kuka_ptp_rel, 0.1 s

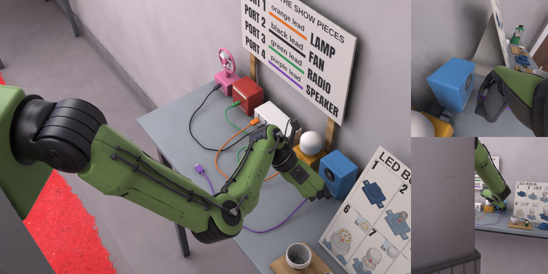R joints 2 42 78 -88 137, 387 -596 29, 33 -27 -90, -68 -74 -2, 1, tips 14 35 106, 19 58 109, 6 45 63, -10 43 56. Torso joints 824. Base. Camera -428 -587 1127, 64 22 -74, 24 -97 -8

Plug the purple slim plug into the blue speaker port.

PTP_REL {A1 -0.39, A2 -0.03, A3 0.58, A4 -0.12, A5 0.18}
GRIP(0.0)
